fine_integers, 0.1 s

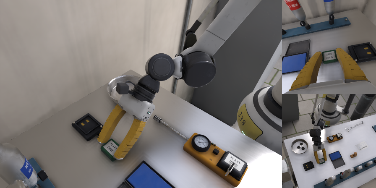R 657 160 23, 53 52 -67, 71 -71 0, 49. Camera 591 448 492, -4 -73 -68, -100 4 2
65687,16008,2276,-24202,-10020,-10759,4927

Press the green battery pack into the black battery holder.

65689,16007,3176,-24213,-10042,-10774,3972
